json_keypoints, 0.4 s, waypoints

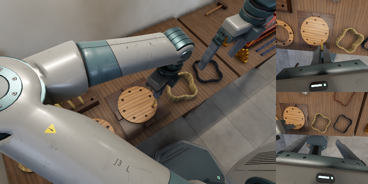R 438 -58 302, 0 0 -100, 0 -100 0, 128. L 456 148 173, 0 0 -100, 34 -94 0, 11. Base. Camera 267 362 701, 39 -24 -89, -45 -89 5
{"right": {"points": [438.7, -58.1, 421.7, 438.4, 15.7, 301.5, 438.4, -132.3, 301.8]}, "left": {"points": [456.5, 148.6, 292.8, 461.6, 134.0, 172.8, 451.1, 162.8, 172.8]}, "base": [0.0, 0.0, 0.000]}

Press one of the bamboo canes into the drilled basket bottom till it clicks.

{"right": {"points": [439.4, -57.9, 422.1, 439.2, 15.9, 302.0, 439.2, -132.1, 302.3]}, "left": {"points": [456.3, 148.6, 284.8, 459.7, 139.0, 164.8, 452.9, 157.8, 164.8]}, "base": [0.1, -0.1, 0.000]}
